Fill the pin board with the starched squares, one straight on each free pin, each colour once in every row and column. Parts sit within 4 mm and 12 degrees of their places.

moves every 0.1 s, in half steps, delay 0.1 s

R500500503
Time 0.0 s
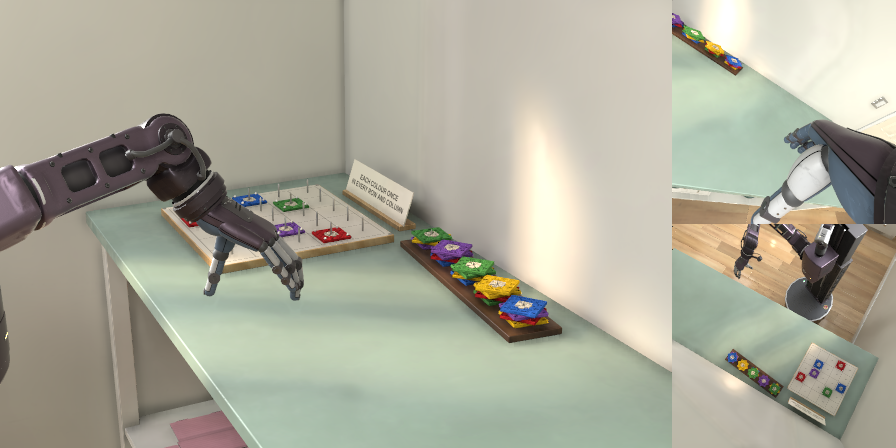C520 R474625537500600500600500503080t513490603i518589604m503590605r489590602l476588586e403592488

R500496503
R498488501e499490498
R498476501e499478498
R498466501e499466498
R500458503e500460500
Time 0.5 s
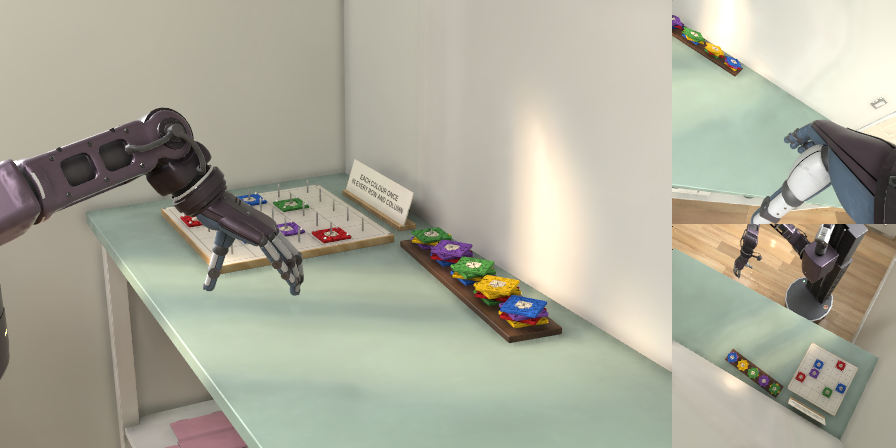C520 R474622536500600500600500503080t513490603i518589604m503590605r489590602l476588586e403588488

R500450503e500456500
R500446503e500454500
R498450501e500454500
R497452502e500456500
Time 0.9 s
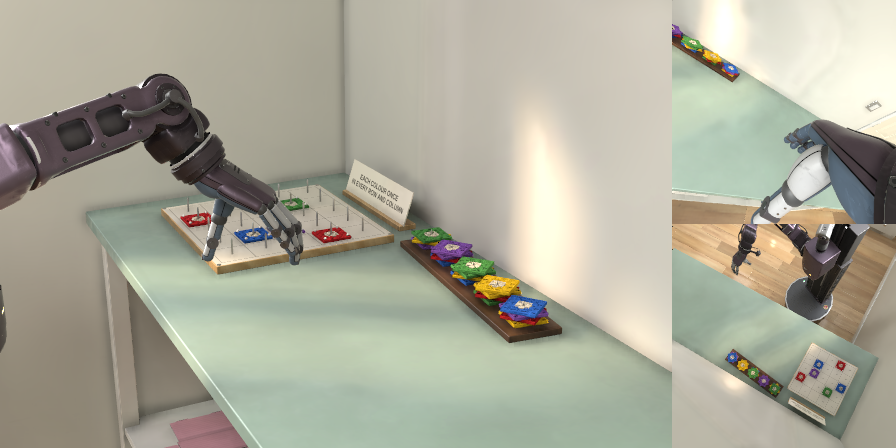C520 R474612537500600500600500503080t513490603i518589604m503590605r489590602l476588586e403578488

R498456501e499458498
R500458503e500458500
R500456503e500458500
R500456503e499458498
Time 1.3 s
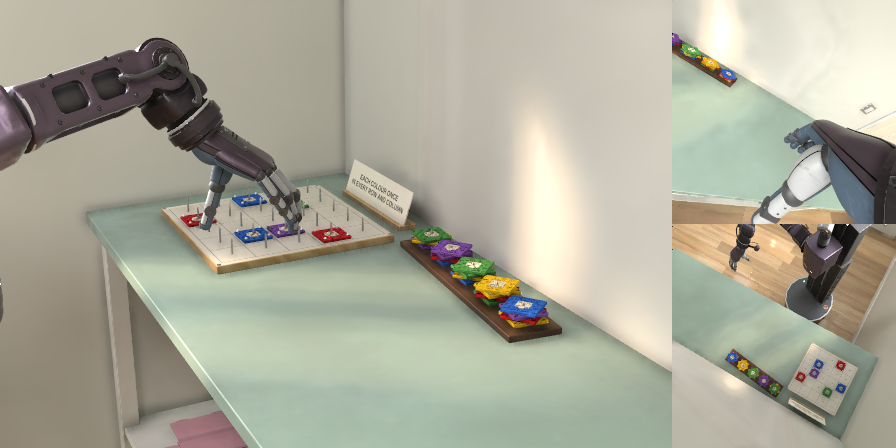C520 R474602536500600500600500503080t513490603i518589604m503590605r489590602l476588586e403569489

R498458501e499458498
R498456501e499458498
R500458503e499460498
R500458503e500460500
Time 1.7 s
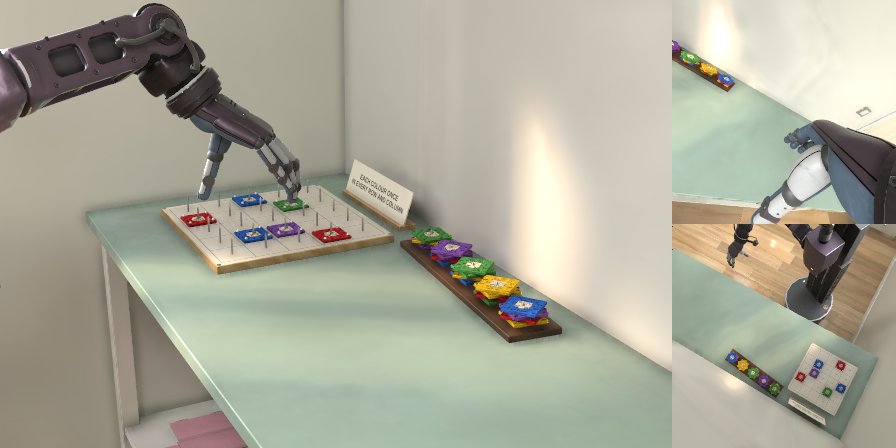C520 R474593536500600500600500503080t513490603i518589604m503590605r489590602l476588586e403560489

R500462503e500462497
R497458502e500460497
R497456502e499456498
R500454503e500456500
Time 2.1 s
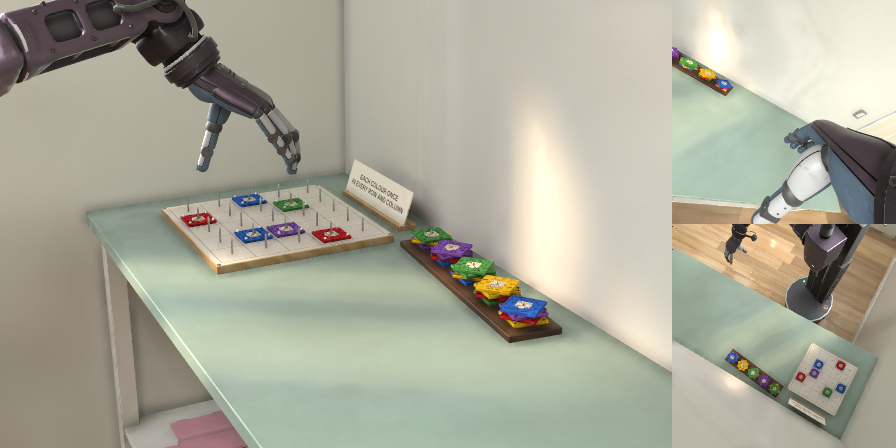C520 R474585536500600500600500503080t513490603i518589604m503590605r489590602l476588586e403551488

R500456503e500458500
R500458503e499460498
R498462501e499460498
R498470501e499462496
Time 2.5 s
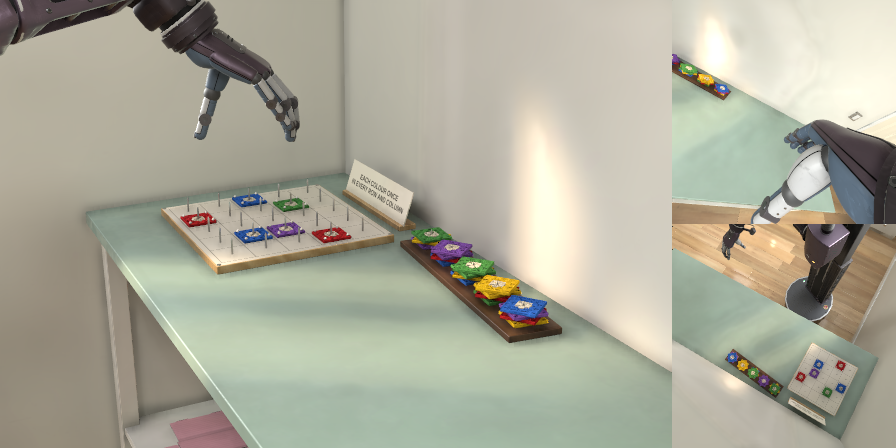C520 R474576536500600500600500503080t513490603i518589604m503590605r489590602l476588586e403542489

R500482503e499476496
hold
hold
hold
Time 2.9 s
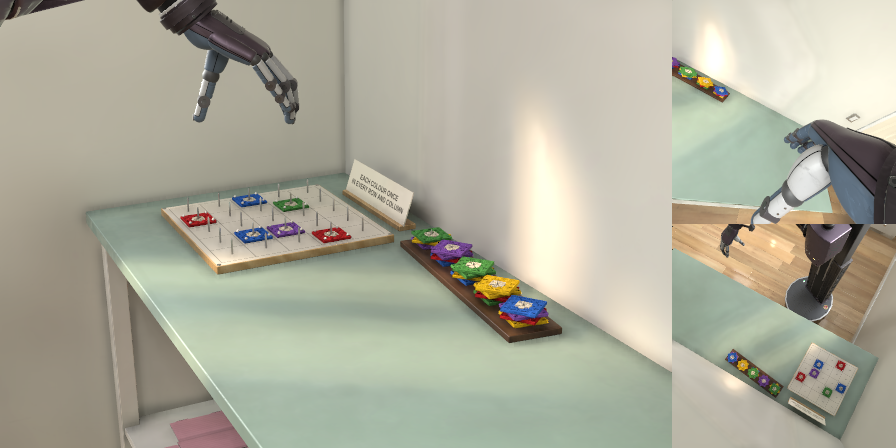C520 R474573536500600500600500503080t513490603i518589604m503590605r489590602l476588586e403539488

hold
hold
B503502506
B509508519
B518516536
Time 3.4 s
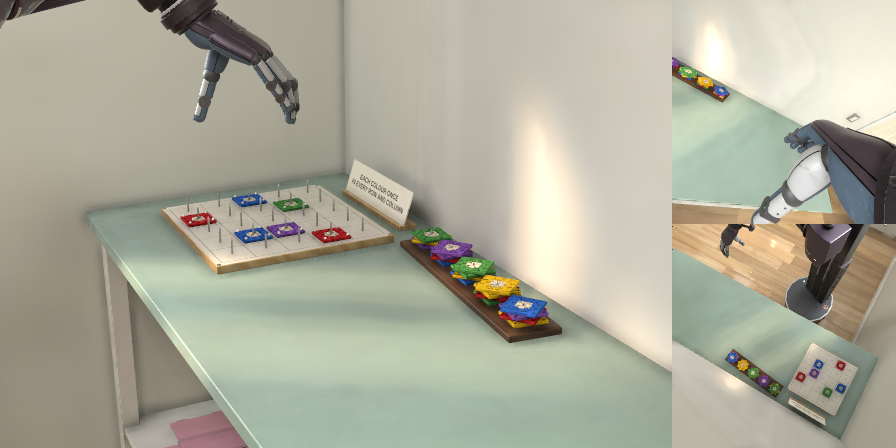C520 R475573538500600501600500504080t513490603i518589604m503590605r489590602l476588586e406539491

B525523551
R508502511 B531527563
B533530569
B534531570
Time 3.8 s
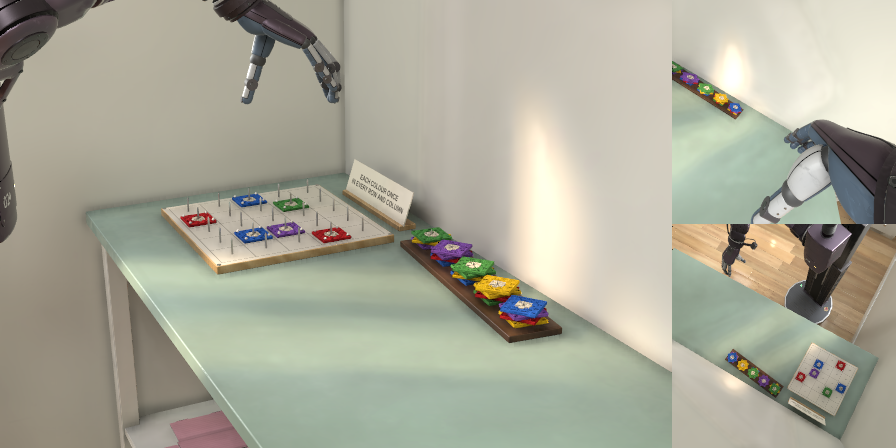C520 R490573569500600500598500520080t513490603i518589604m503590605r489590602l476588586e432539513

B531529565
B526525556
B521519544
B513511527
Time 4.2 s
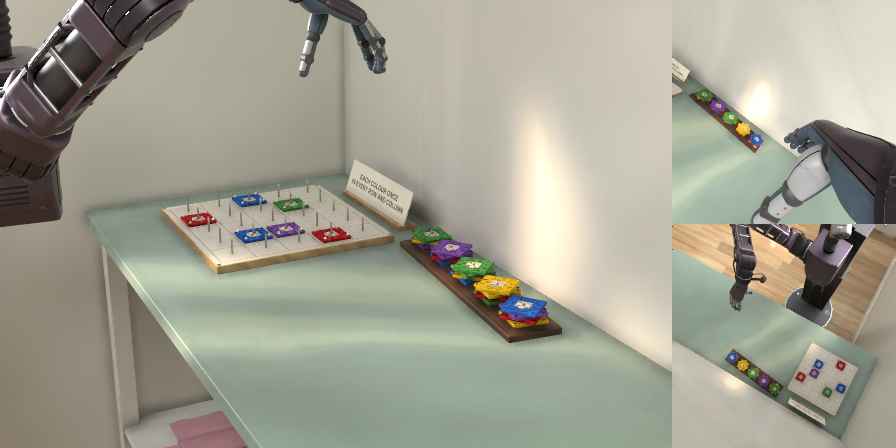C520 R502573607499600500593501537080t513490603i518589604m503590605r489590602l476588586e452539538

B506504513
B507503512
B516505526
B528510544
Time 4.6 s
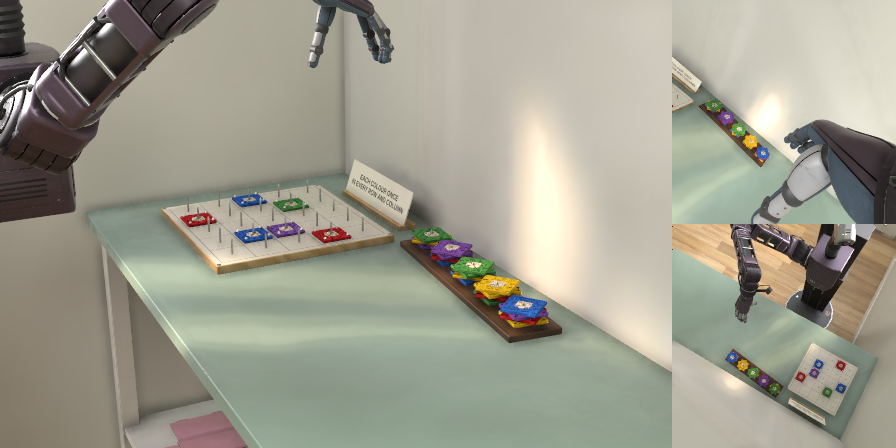C520 R503572615500600501591500542080t513490603i518589604m503590605r489590602l476588586e459539546

B536513559
B542516567
B543517570
B542517568
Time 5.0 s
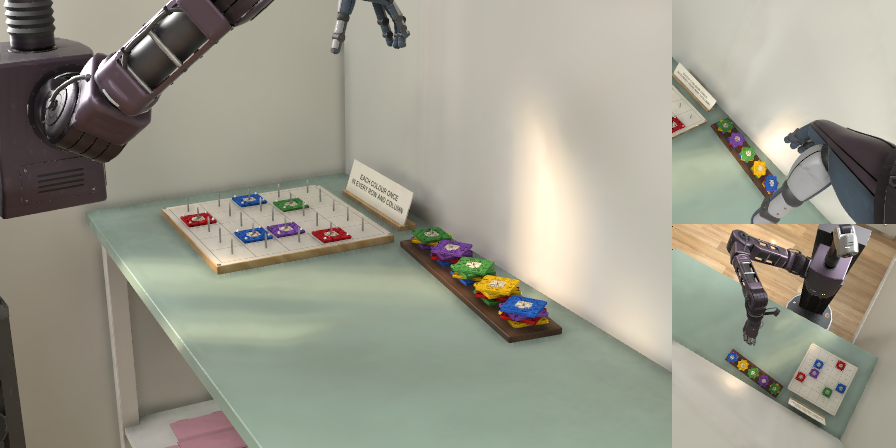C520 R512573651500600500582500557080t513490603i518589604m503590605r489590602l476588586e480539576

B537514561
B530511549
B521507534
B510504517
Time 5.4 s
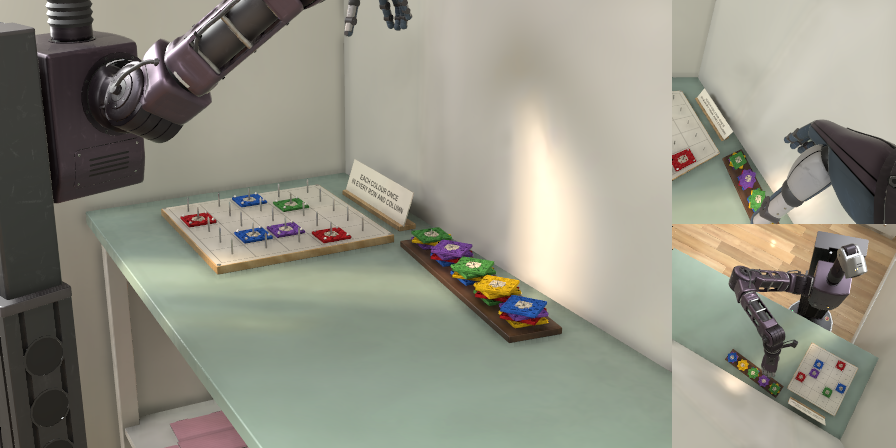C520 R513573685500600500572501570080t513490603i518589604m503590605r489590602l476588586e493539602

hold
hold
hold
hold
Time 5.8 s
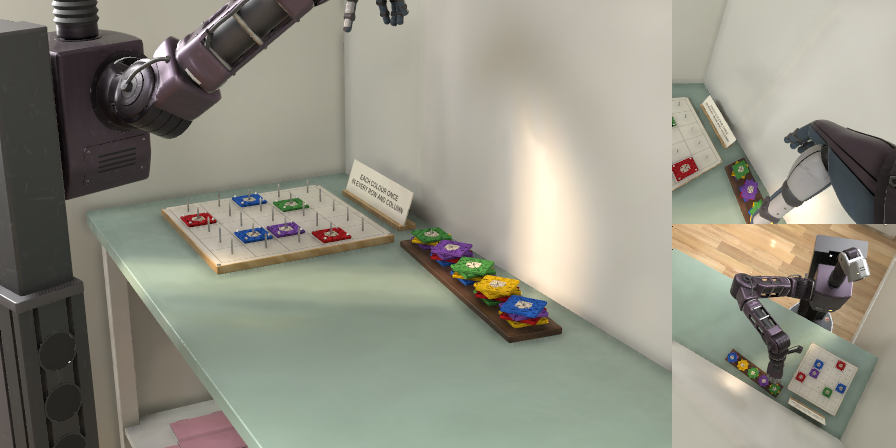C520 R512572687500600500571500571080t513490603i518589604m503590605r489590602l476588586e494539603

hold
hold
hold
hold
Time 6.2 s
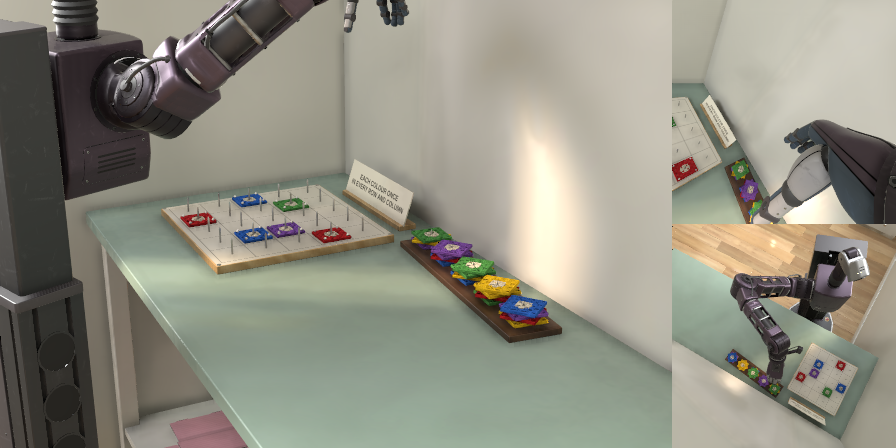C520 R513573688500600500571500571080t513490603i518589604m503590605r489590602l476588586e494539604

hold
Ri501500500r500487501l500496502
Ri502500500m501500500r500463494l502476506
Rm502500500r502447471l505451493
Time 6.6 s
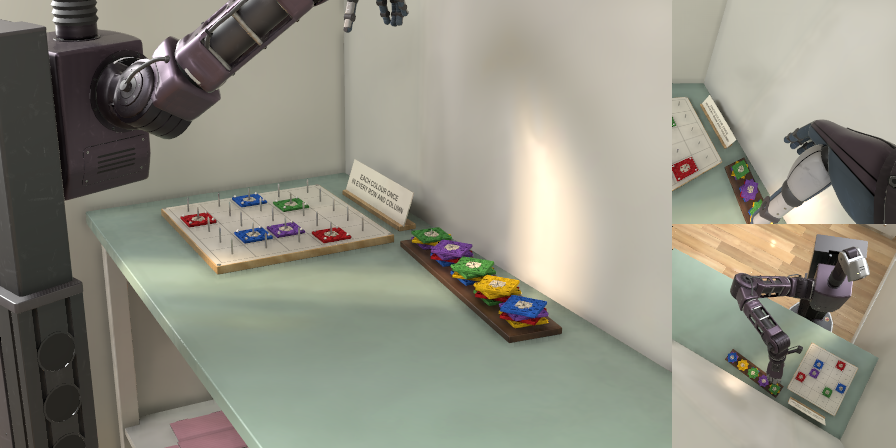C520 R513573687500600500571500571080t513490603i519589604m503590605r489574603l477581589e494539604

Rr502459456l506450469
Rr502482463l504471462
Rr501497483l501493471
Rl500500490
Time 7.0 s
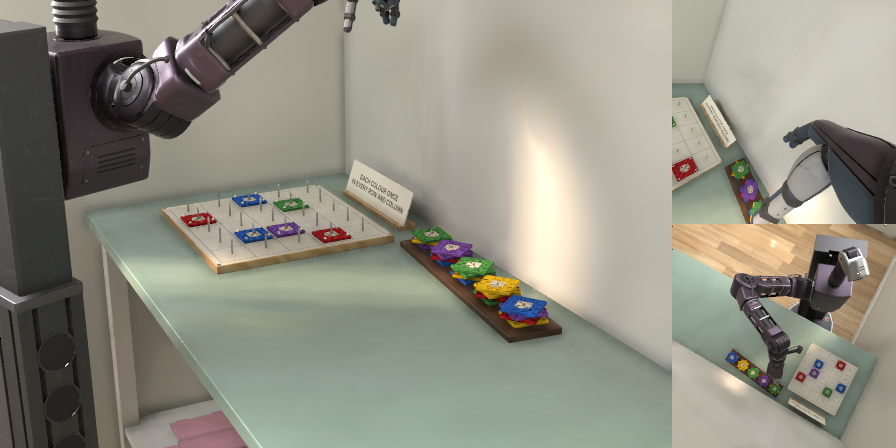C520 R513573687500600500571500571080t513489603i520589604m505590605r492534560l482532555e494539604

Rr500500496l500500496
R500502503l500500498
R503510505r500500498
R510520510501500502500r500500499e516520506
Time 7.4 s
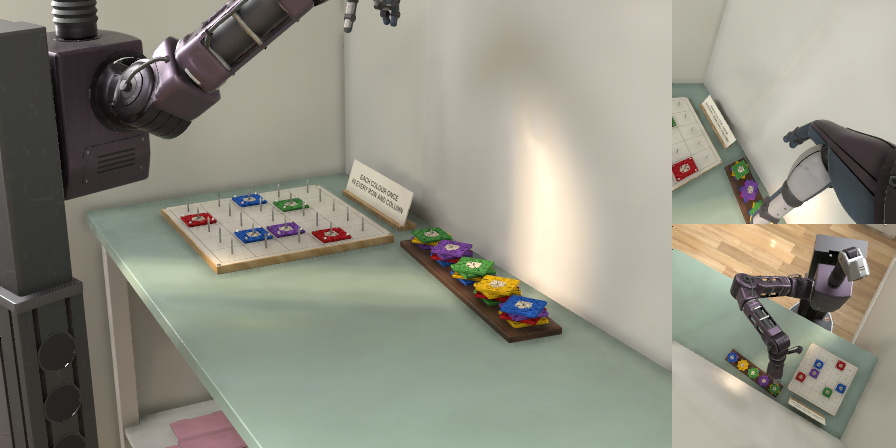C520 R513574688500600500571500571080t513489603i520589604m505590605r492534556l482532551e494539604

R519534516502500503500e526532509
R528548519502500503500e532544511
R535562519504500502500e537554511
R540574518505500504500e539564507
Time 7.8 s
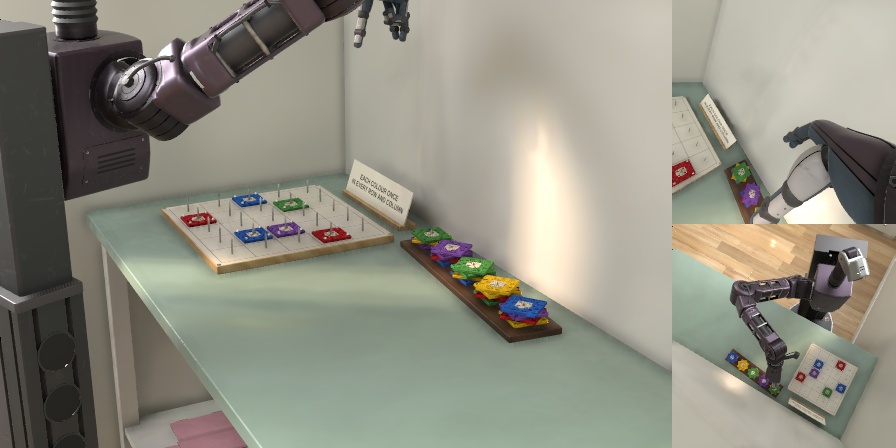C520 R519583691497600502571500571080t513489603i520589604m505590605r492534556l482532550e500548606

R545586515506502505500e539574507
R549594507505506504500e536580502
R552604500505508504500e533590494
R552610490504510502500e526590489
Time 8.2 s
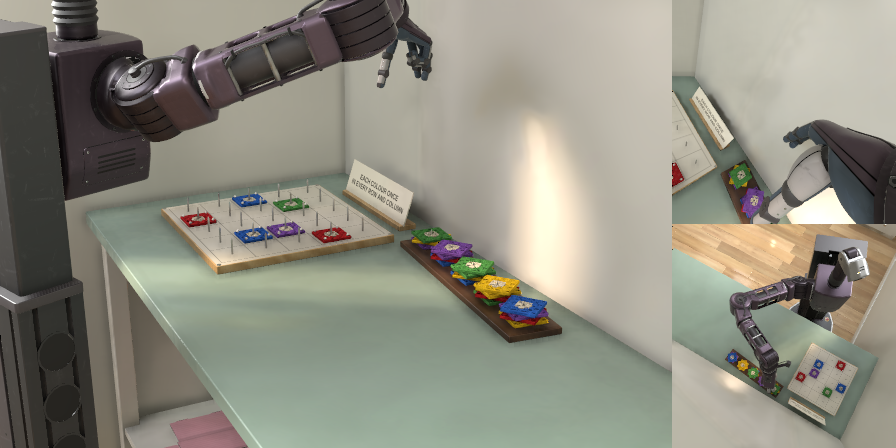C520 R529603693494600506573501568080t513489603i520589604m505590605r492534556l482532550e508564607

R553614478503512500500e519590482
R549610465500514500500e511582478
R546610458499514498500e505580472
R541604451497514495500e500570468
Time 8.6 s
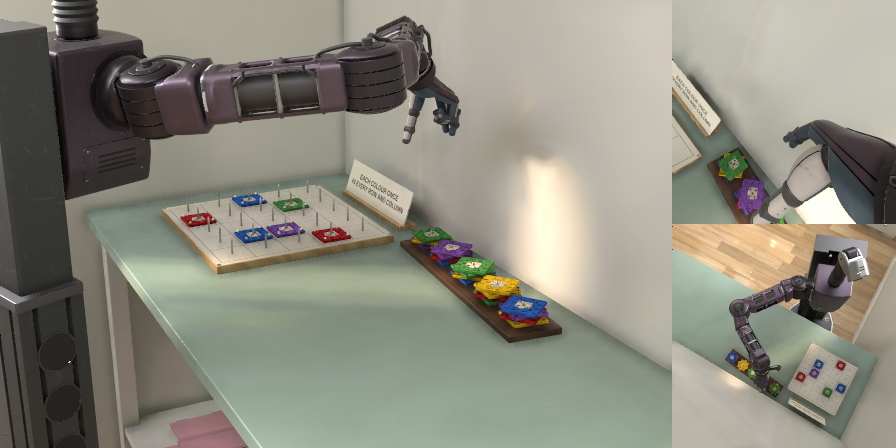C520 R540627686494600506579501561080t513489603i520589604m505590605r492534556l482532550e511582603

R535592446495512493500
R531582444494512495500
R525568448494510495500e490546473
R518556456495508496500e491544477
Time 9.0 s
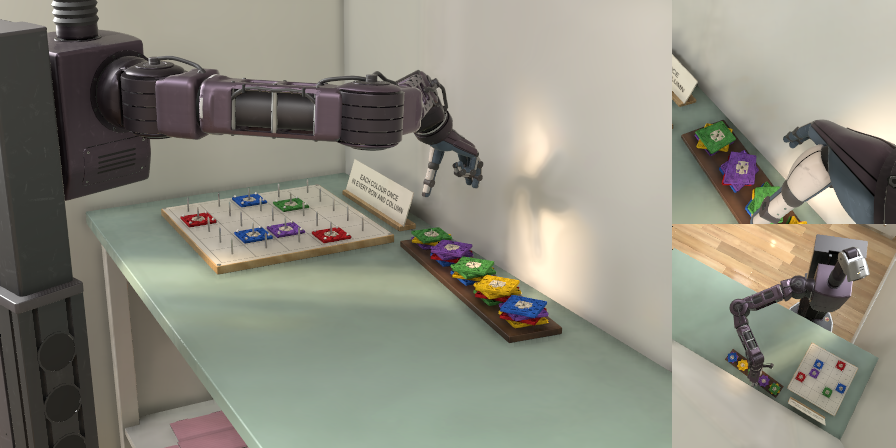C520 R548644675498600503584500554080t513489603i520589604m505590605r492534556l482532550e509592597

R512540462495506496500e491528477
R505524477
R500512490497502500500
hold
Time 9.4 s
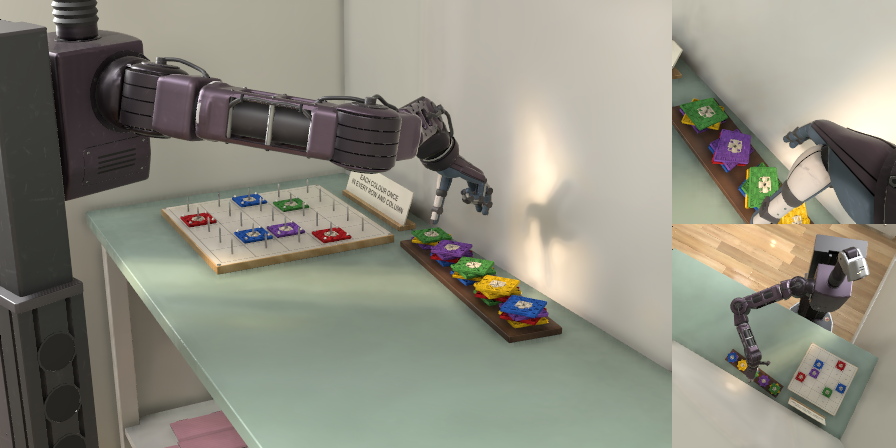C520 R550651669500600500585500552080t513489603i520589604m505590605r492534556l482532550e508596593

R498498501
hold
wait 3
R496498501
hold
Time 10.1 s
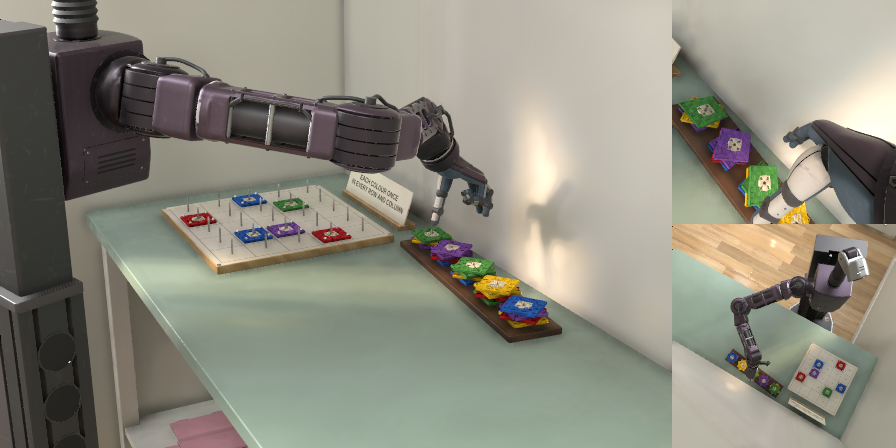C520 R550651669499600500586501552080t513489603i520589604m505590605r492534556l482532550e508596594

hold
hold
R502498499500492500500t500505501i500492501m500495500
R507498495500486500500
R513498494502478499500i500493501m500495500
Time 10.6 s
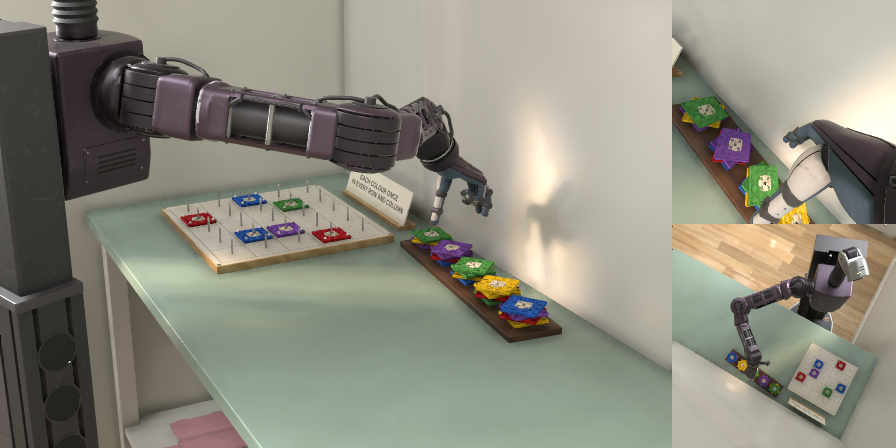C520 R550651669499600500584501555080t513492604i520584605m505587605r492534556l482532550e508595593

R514498492500470497500t500505500m500495500
R517498490499466498500t500502500i501500500m500499500
R520500491500464500500t500512501i500495500m500495500r500500499l501501499
R520508491500462500500t500502500i500501500m500499500r500500499l501500500
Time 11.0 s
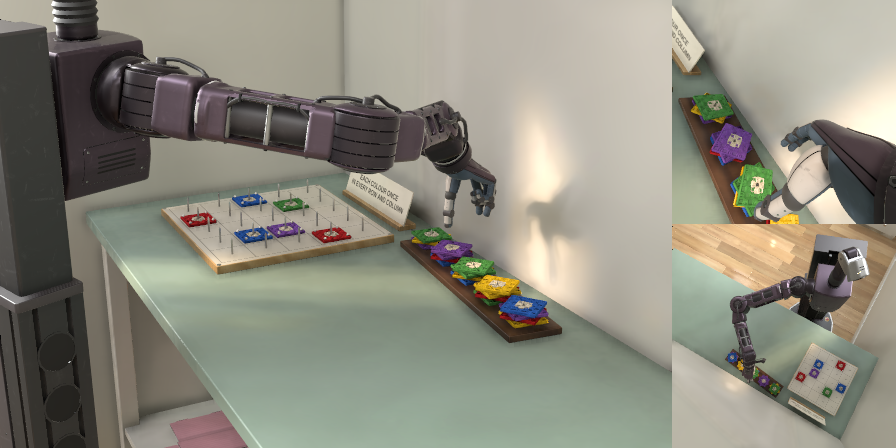C520 R554650667500600500570500571072t513497604i520580606m505583605r492534556l482532550e507595591

R520518491500462500500t500513501i499496501m500493500r500500499l500500499
R517530490500466500500t500497500i500502500m500499500r500500501l500500501
R516540491500470497500l500501500
R511546495500476497500t500493499m500502500l500500501
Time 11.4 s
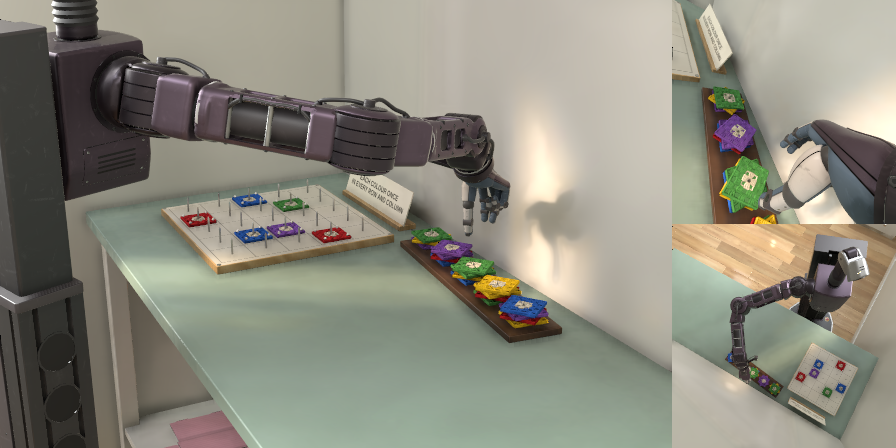C520 R558655665500600500550500587062t513504605i520578606m505578605r492534555l482533550e508598594

R508548497499484498500
R503542498500490500500
R500532500
R497518500l500500499
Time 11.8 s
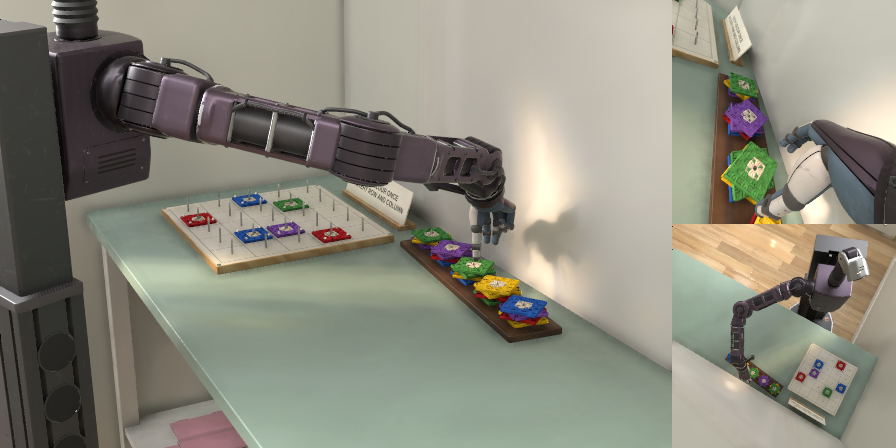C520 R560665664500600500540500592068t513499604i520580606m505580605r492534556l482533551e508602597

hold
hold
hold
R498512501
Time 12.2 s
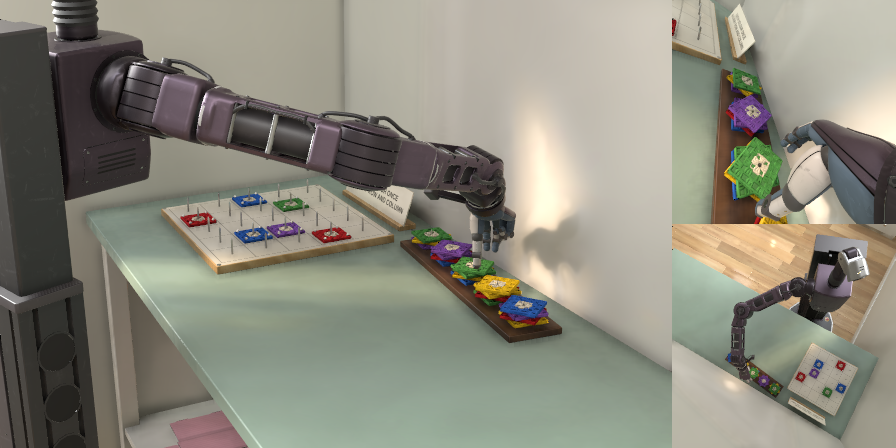C520 R560666664500600500540500592068t513499604i520580606m505580605r492534556l482533550e508603597

R498526501
R498524501
R497512502
R497504502
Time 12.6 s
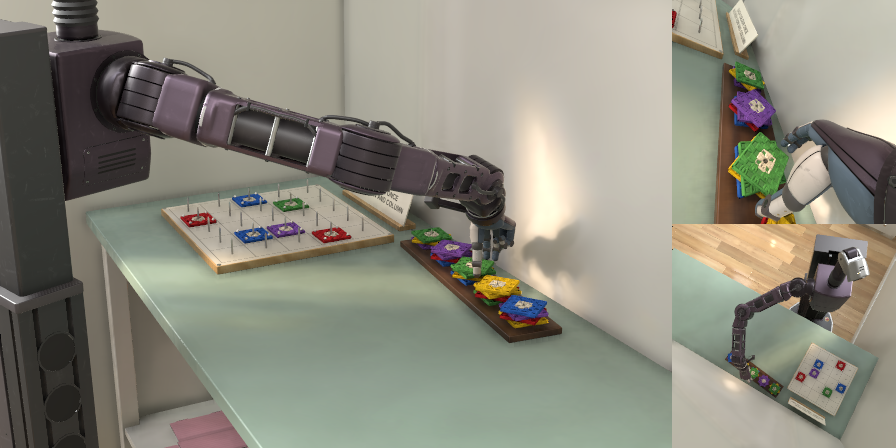C520 R560671664500600500540500592068t513499604i520580606m505580605r492534556l482533550e508605598

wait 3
Rt500506500i500497500m500495500
hold
Ri500497500m500495500
Rt500505500i500497500m500495500
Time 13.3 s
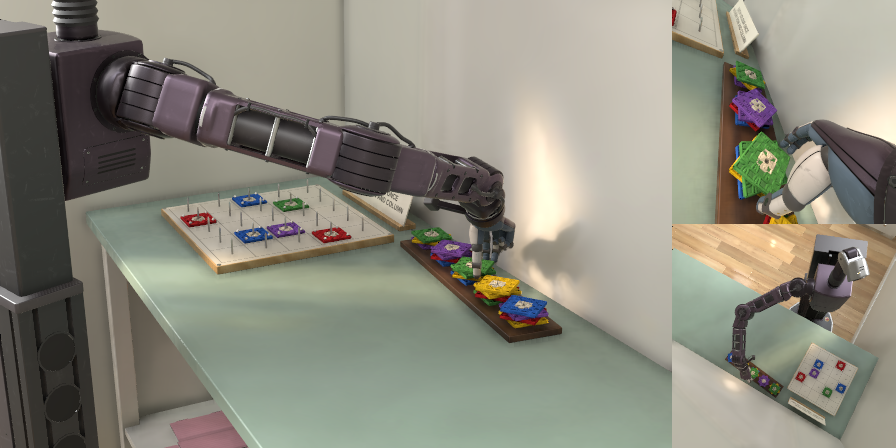C520 R560671664500600500540500592060t513503604i520577606m505575605r492534556l482533550e508605598

Rt500505500i500497500m500495500
Rt500502500i500497500m500495500
Rt499500500i500497500m500501500
Ri500497500m500501500
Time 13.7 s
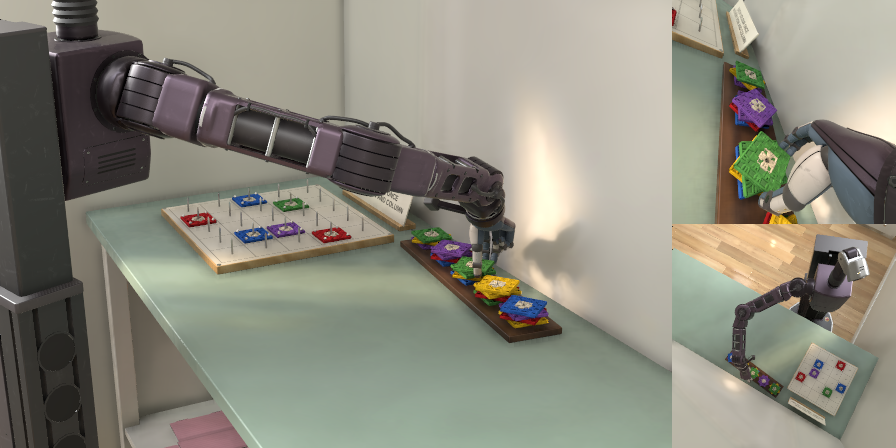C520 R560671664500600500540500592056t513505604i520574606m505573605r492534556l482533550e508605598

Rt500501500i500497500
Ri500501500m500499500
Rt501507501i500499500m500497500r500500498
Rt500508500l501500498
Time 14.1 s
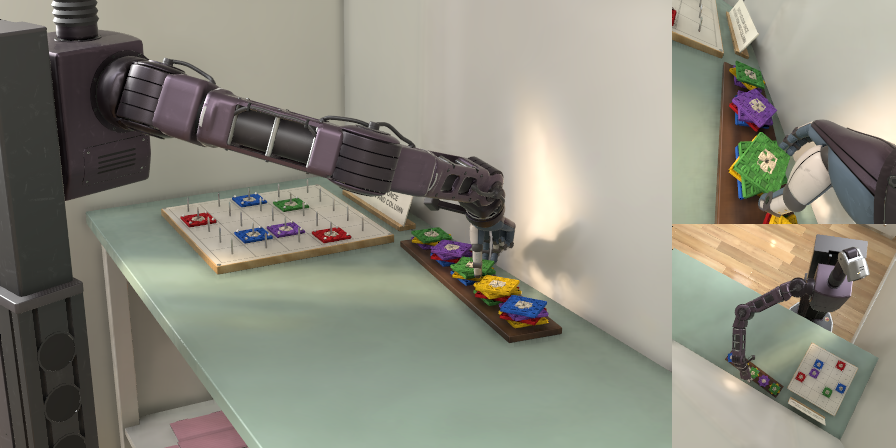C520 R560671664500600500540500592057t513504604i520573606m505574605r492534556l482533550e508605598

Rt500507500i500498500m500497499r500500497
Ri500497500
Rt500505500r500500498l500500498
Rm500496500r500500498
Rr500500498l500500498
R497496500
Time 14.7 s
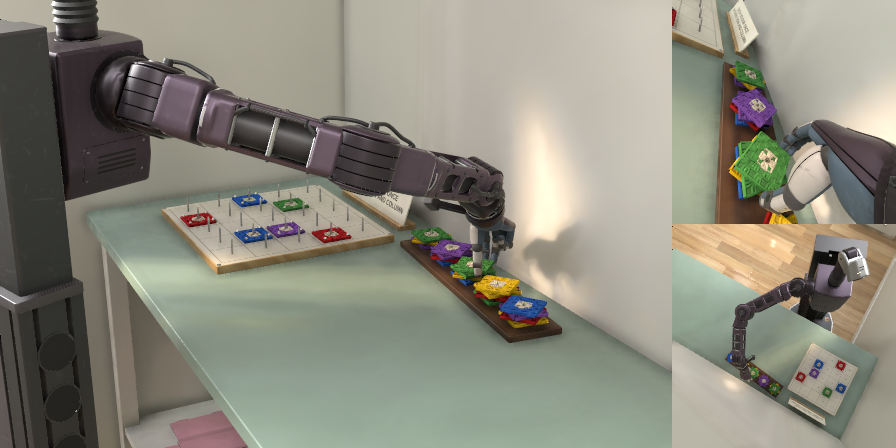C520 R560671664500600500540500592055t513506605i520573606m505573605r492534552l482533546e508605598

R497490500
R498482501i500498500m500497500r500501499l500501499
R498474501
R487472506500498500500
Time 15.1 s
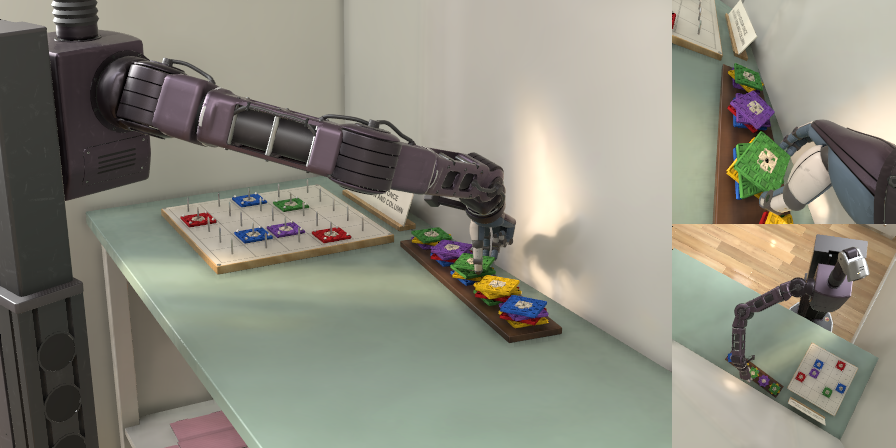C520 R560668664500600500540500591055t513506605i520573606m505573605r492534550l482534545e508604598

R470474516500494500500e500482490
R449476531500490500500e501480492
R429476545500484500500
R414482556500480500500
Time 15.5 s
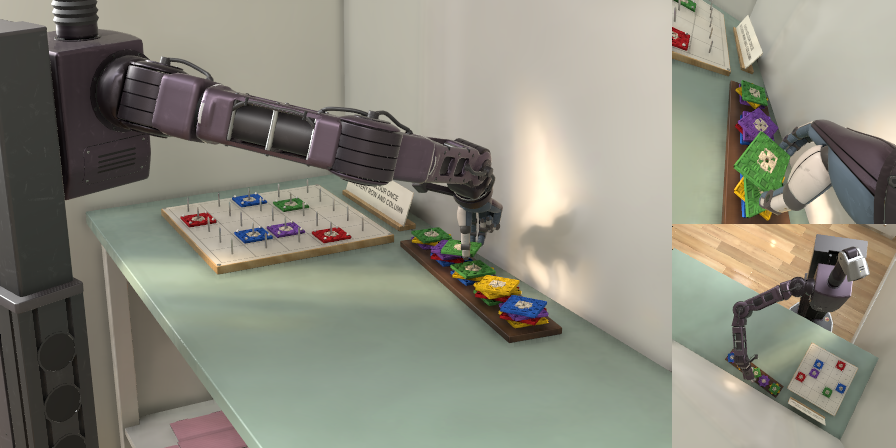C520 R551663670500600500534499594055t513506605i520573606m505573605r492535550l482534545e508600596

R403490561498478501500
R400496563498478501500
R397498565500476500500
R398500564500476500500e507504534
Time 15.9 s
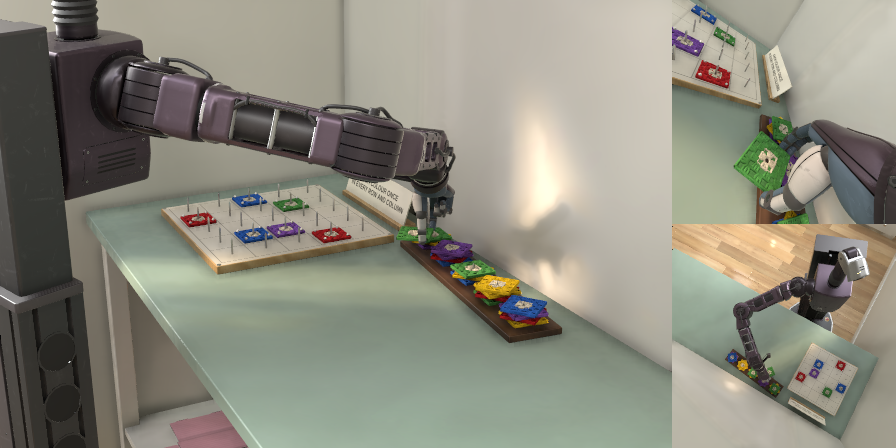C520 R531662684501600500518500598055t513506605i520573606m505573605r492535550l482534545e509601599

R398500564500476500500e507504541
R400500563500478500500e506508547
R400500563501478502500e504512551
R400500563501478502500
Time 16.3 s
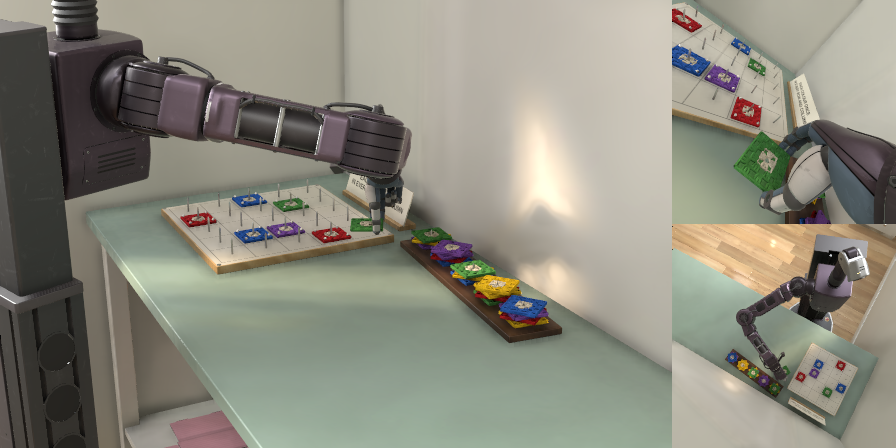C520 R511662697501600500502500600055t513506605i520573606m505573605r492535550l482534545e510602609

R398498564500476500500
R397498565500476500500
R398500564500476500500
R400500563500478500500e488512580
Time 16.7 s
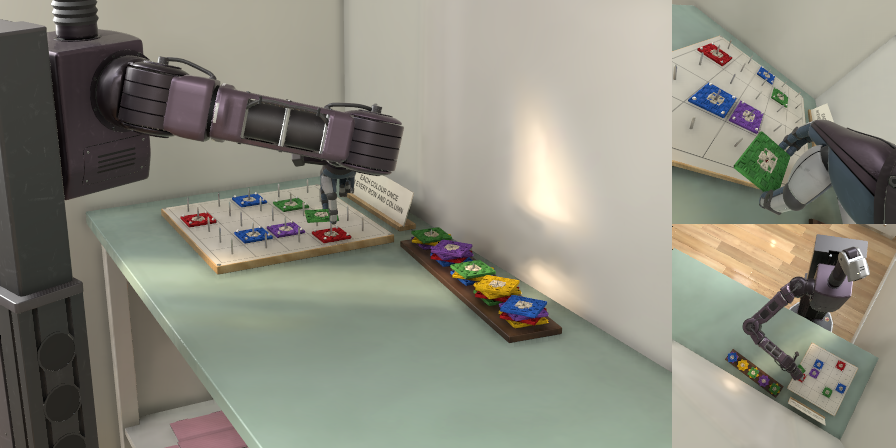C520 R490662711500600500485500599055t513506605i520573606m505573605r492535550l482534545e510606624

R400500563500478500500e482510586
R400500563501478502500e476510588
R397500563501476502500
R405502560500478500500
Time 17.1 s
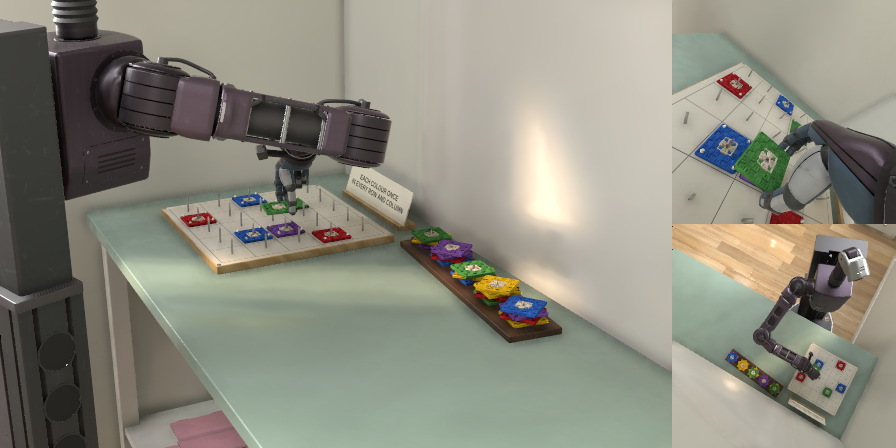C520 R470662724500600500469500595055t513506605i520573606m505573605r492535550l482534545e505608643

R413504554500480500500
R430506542500484500500
R449506531502488499500
R465504520
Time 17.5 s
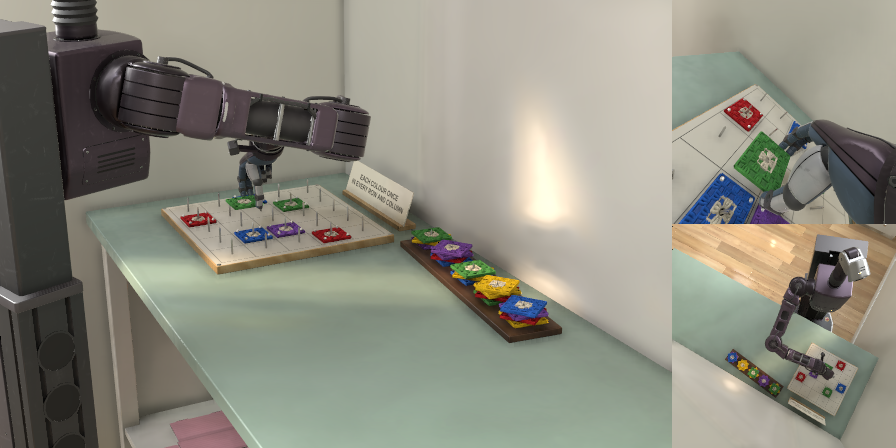C520 R455664734500600499457501591055t513506605i520573606m505573605r492535550l482534545e498610656

R481504511501496502500
R491502504
R497502502500500500500
R497500500
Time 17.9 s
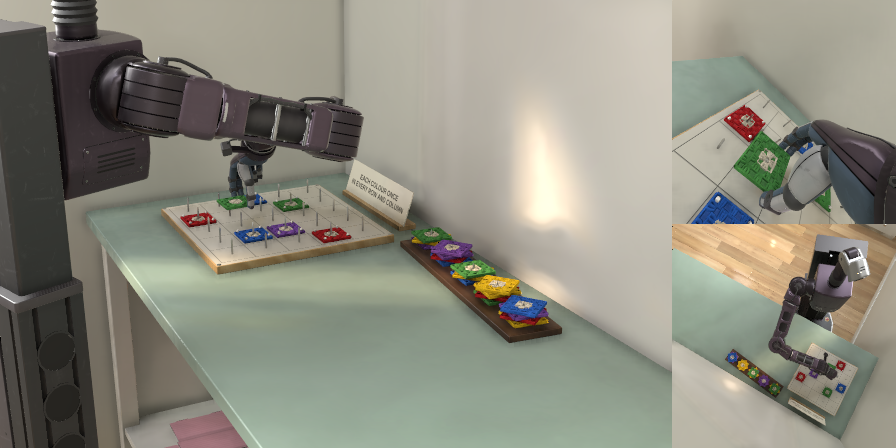C520 R453664735500600500456500590055t513506605i520573606m505573605r492535550l482534545e497611658

hold
hold
hold
R508506501
R516512501500502500500
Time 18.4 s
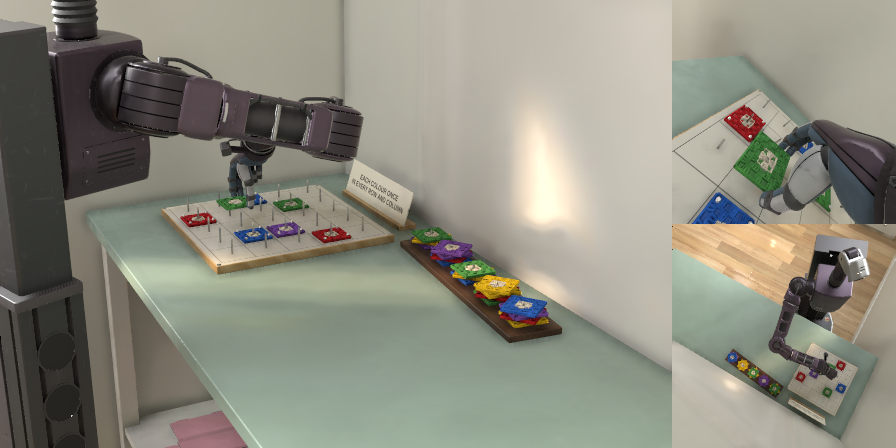C520 R453664735500600500456500590055t513506605i520573606m505573605r492535550l482534545e497611658

R513512501
R504508499
hold
hold
